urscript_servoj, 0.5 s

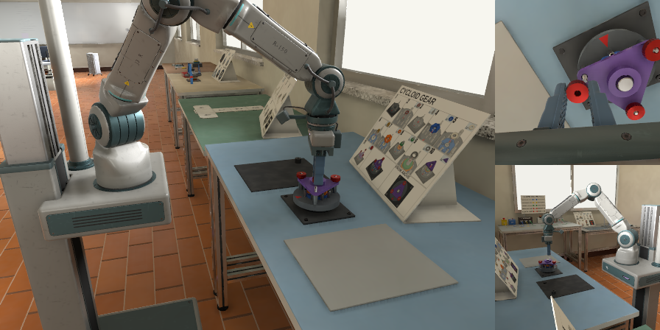R joints 59 37 42 99 -29 55 -166, 514 -251 111, 1 0 -100, 35 94 1, 24. Torso joints 487. Base. Camera 150 -957 441, 24 90 -36, 96 -26 -1
servoj([1.0320, 0.6380, 0.7301, 1.7332, -0.4989, 0.9621, -2.8973])
rq_move(200)
set_torso([0.487])
set_base([0.000, 0.000, 0.0000])

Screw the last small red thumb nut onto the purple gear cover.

servoj([1.0175, 0.6448, 0.7297, 1.7500, -0.5103, 0.9429, -2.8961])
rq_move(255)
